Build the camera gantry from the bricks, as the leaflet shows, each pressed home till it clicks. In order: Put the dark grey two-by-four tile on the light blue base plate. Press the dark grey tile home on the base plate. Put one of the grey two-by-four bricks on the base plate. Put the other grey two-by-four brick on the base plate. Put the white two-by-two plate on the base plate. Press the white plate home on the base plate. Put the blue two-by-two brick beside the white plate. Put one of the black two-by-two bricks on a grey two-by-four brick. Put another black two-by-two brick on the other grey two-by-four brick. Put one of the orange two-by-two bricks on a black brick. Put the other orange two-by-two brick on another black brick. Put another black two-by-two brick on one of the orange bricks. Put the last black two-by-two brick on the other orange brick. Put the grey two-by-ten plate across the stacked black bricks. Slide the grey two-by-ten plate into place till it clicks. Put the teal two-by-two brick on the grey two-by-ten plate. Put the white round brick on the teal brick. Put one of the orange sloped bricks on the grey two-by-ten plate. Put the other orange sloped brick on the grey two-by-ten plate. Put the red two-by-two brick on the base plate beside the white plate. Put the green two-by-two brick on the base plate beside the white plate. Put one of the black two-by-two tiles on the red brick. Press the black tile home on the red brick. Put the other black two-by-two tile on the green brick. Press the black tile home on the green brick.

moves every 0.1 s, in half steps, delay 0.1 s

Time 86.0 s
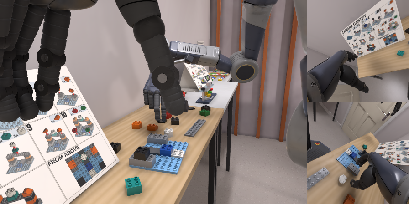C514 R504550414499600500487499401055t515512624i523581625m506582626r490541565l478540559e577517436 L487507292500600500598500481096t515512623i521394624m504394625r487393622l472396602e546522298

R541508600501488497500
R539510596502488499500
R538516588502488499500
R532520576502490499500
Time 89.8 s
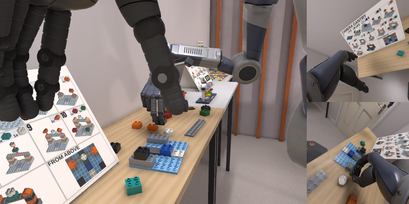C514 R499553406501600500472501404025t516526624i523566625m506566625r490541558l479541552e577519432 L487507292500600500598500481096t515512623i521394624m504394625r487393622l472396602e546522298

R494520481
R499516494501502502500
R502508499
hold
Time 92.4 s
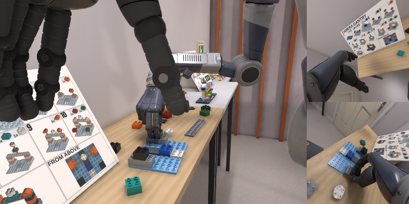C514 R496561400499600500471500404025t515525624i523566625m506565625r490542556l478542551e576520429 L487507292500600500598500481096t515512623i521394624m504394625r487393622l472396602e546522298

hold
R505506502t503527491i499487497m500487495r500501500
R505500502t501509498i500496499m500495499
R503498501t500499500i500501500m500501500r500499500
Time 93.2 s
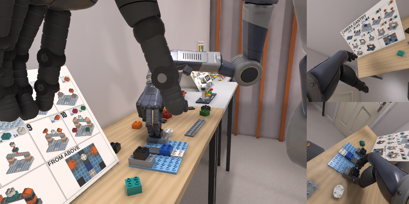C514 R497555400500600500471500404033t515522624i523570625m506569626r490542556l478542551e575519430 L487507292500600500598500481096t515512623i521394624m504394625r487393622l472396602e546522298

R470458560t500489500i501511500m500512500r500499504l501497503e463470565
R461478579t500492500r500499507l501498505
R456496588l500499503
R455508590498500501500i500501500r500500504l500500502
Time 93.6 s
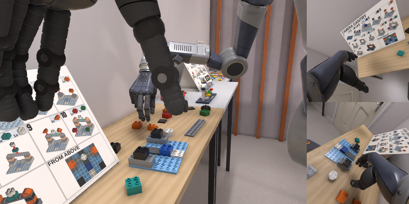C514 R488550416500600500471500404054t515511624i524581625m506581626r490540563l479539556e567513443 L487507292500600500598500481096t515512623i521394624m504394625r487393622l472396602e547522298

R456512588l500499502
R461520579t500501500r500500502l501499502
R465526568l500500502
R479528545
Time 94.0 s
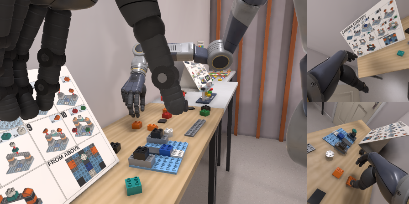C514 R480554432500600499471499404055t515511624i524581625m506581626r490540565l479538558e560507449 L487507292500600500598500481096t515512623i521394624m504394625r487393622l472396602e547522298

R490524522
R499516507l500500501
R502508499
R504504498500502500500
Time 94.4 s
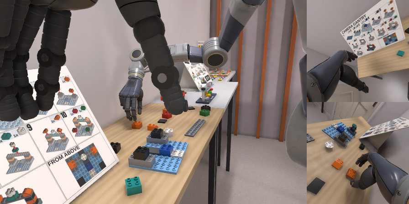C514 R477559437500600499471500404054t515512624i524581625m506581626r490540566l478539559e556505450 L487507292500600500598500481096t515512623i521394624m504394625r487393622l472396602e547522298

hold
hold
hold
hold
R501514497t500505500i500495500m500495500
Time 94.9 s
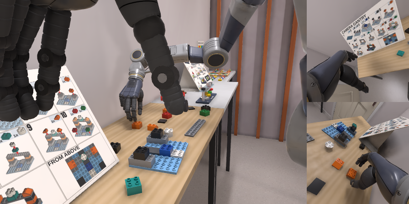C514 R477559437500600499470499405054t515512624i524581625m506581626r490540566l478539559e556505450 L487507292500600500598500481096t515512623i521394624m504394625r487393622l472396602e547522298

R501528497503502501500
R502534499t500505500i500495500m500494500
R502530499500500500500t500504500i500495500m500494500
R502518499t500504500m500494500
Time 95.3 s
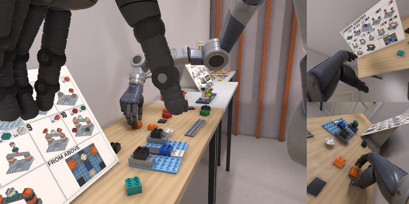C514 R477565437500600500469500405044t515517624i524576625m506575626r490540566l478539559e556506449 L487507292500600500598500481096t515512623i521394624m504394625r487393622l472396602e547522298

Rt500504500i500496500m500494500
Rt500504500i500496500m500494500
Rt500504500i500496500m500494500
Rt500504500i500496500m500494500
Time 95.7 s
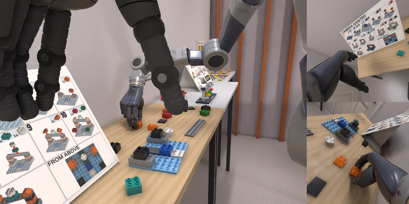C514 R477567437500600500470500405032t516522625i524571625m506568626r490540566l478539559e555506448 L487507292500600500598500481096t515512623i521394624m504394625r487393622l472396602e547522298

Rt499501500i500496500m500497500
Rt499500500i500496500m500500499
R502496499i500496500
R501476497t500502499i500501500m500498499e502494510
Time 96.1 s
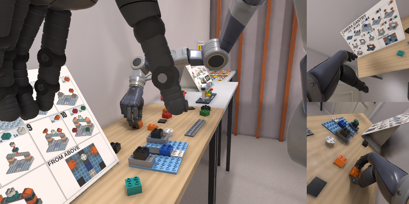C514 R477567437500600500469500405030t515521625i524566625m506566626r490540566l478539559e555506448 L487507292500600500598500481096t515512623i521394624m504394625r487393622l472396602e547522298

R503454492t501516497i499495499m500492498r500500499l501501499e507494515
R506442464t503529491i498489496m499486495r500500497l501501498
R512442433t504537486i498483494m499482492l501500497
R514458410t504535487i498483494r500500497l501500497
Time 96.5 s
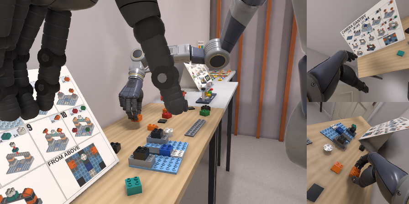C514 R478555430500600500470500405025t515525624i523566625m506565625r490540564l479539557e558507449 L487507292500600500598500481096t515512623i521394624m504394625r487393622l472396602e546522298

R516472399m499481491r500500497
R516482394t503534487l500500498
R517486396r499500497l500500498e505516473
R517488396e502512475
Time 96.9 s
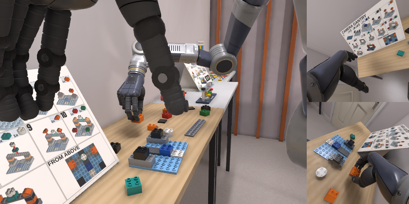C514 R481551407500600500469500405025t515525624i523566625m506565625r490540560l479539554e561512443 L487507292500600500598500481096t515512623i521394624m504394625r487393622l472396602e546522298

R518488393r500501497l500501498e497512473
R518488393e490512474
R517490396500502500500e487508475
R515498401r500501498l500501499
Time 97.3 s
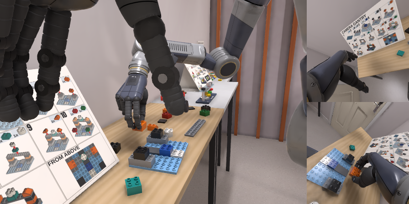C514 R485548383500600501469501405025t515525624i523566625m506565625r490541558l479540553e559514437 L487507292500600500598500481096t515512623i521394624m504394625r487393622l472396602e547522298

R513506413
R511514442
R507520473r499501499l500501499
R504516489
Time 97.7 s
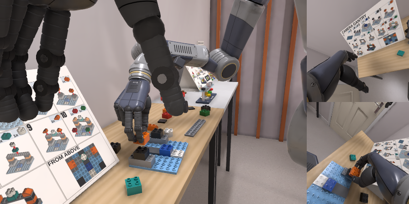C514 R487551370501600501469501405025t515525624i523566625m506565625r490542556l478541552e557515433 L487507292500600500598500481096t515512623i521394624m504394625r487393622l472396602e547522298

R504508498
R501504502
hold
hold
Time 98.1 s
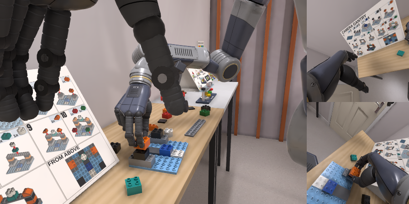C514 R487553369500600500469500405025t515525624i523566625m506565625r490542556l478542551e558515432 L487507292500600500598500481096t515512623i521394624m504394625r487393622l472396602e547522298

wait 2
R498502501500498500500
R496506502500496500500
R497508499501496502500
R499508498
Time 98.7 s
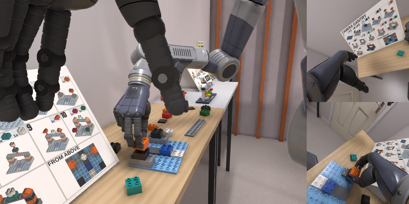C514 R486553370500600500470500405025t515525624i523566625m506565625r490542556l478542551e557515432 L487507292500600500598500481096t515512623i521394624m504394625r487393622l472396602e547522298

R498506501
R498502505
R503502507
R507502506
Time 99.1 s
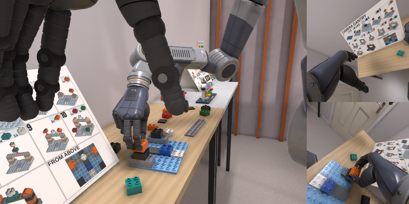C514 R485555370500600500471500404025t515525624i523566625m506565625r490542556l478542551e556515432 L487507292500600500598500481096t515512623i521394624m504394625r487393622l472396602e547522298

R509502500500500500500
R507502497
R504504494
R499504494
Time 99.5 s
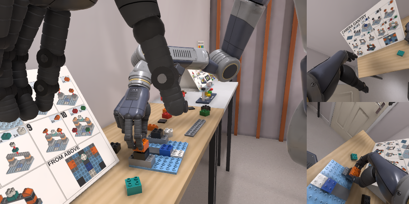C514 R486555370500600500471500404025t515525624i523565625m506565625r490542556l478542551e557515432 L487507292500600500598500481096t515512623i521394624m504394625r487393622l472396602e547522298

R497502499
R500504504
R502512505
R502520504t502534487r500501500
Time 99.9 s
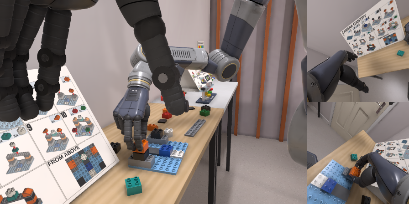C514 R486555369500600500471500404025t515525624i523566625m506565625r490542556l478542551e557515432 L487507292500600500598500481096t515512623i521394624m504394625r487393622l472396602e547522298

R502520504
hold
hold
R502506504t501526491i499488496m500486494
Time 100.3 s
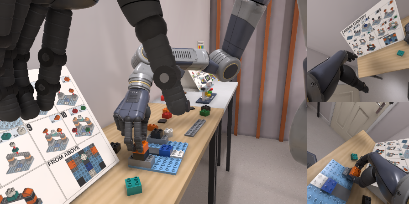C514 R486556369499600500471500404025t515525624i523565625m506564625r490543556l478542551e557515432 L488507292500600500598500481096t515512623i521394624m504394625r487393622l472396602e547522298

R502498504t500509498i500496499m500495498
R502496504t500499500i500501500m500501500
R503492503t500498500i500502500m499502500
R505474502t500498500i500503500m500503500
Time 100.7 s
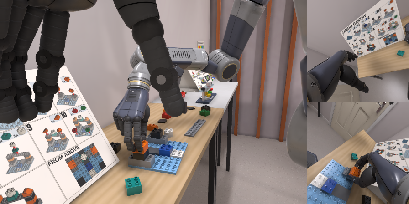C514 R486556370500600500471500404028t515523624i524566625m506565625r490543556l478542551e557515432 L487507292500600500598500481096t515512623i521394624m504394625r487393622l472396602e547522298

R505454506t500497500i500504500m500504500
R509450535500504500500t500490500i500512501m500512500r500498503l501498502e505494520
R516456565500508500500t500490500i500512500m500513500r500499503l500499503
R522474587500510500500i500509500r500498506l501498506
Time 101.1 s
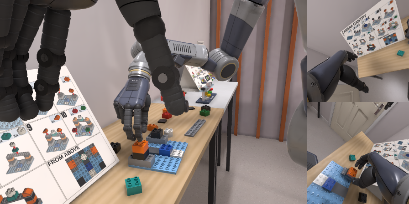C514 R486548373500600500469500405039t515518624i524572625m506572625r490543557l478542551e557515434 L487507292500600500598500481096t515512623i521394624m504394625r487393622l472396602e547522298

R525494599499512498500r500499504l500499503
R526504600499512498500l501498503
R526508600500512500500r500500502l501499503
R524510601502512499500t500501500r500500502e542504496
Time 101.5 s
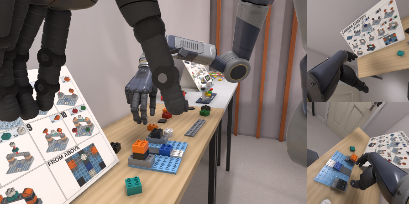C514 R491545394499600500461499408055t515511624i524581625m506581625r490541562l478539556e569517434 L487507292500600500598500481096t515512623i521394624m504394625r487393622l472396602e546522298

R524510601502512499500t500501500r500500502e532500503
R525510603502512499500r500500502
R524510601499512498500
R524508601499512498500
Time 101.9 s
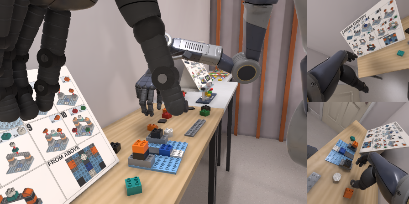C514 R496547416499600500452500412054t515512624i524581625m506581625r490541565l479539559e578518433 L487507292500600500598500481096t515512623i521394624m504394625r487393622l472396602e547522298

R526508600502514499500
R524508601502514499500l500500501
R523508599500512500500e511486534
R523508599500512500500e511482539
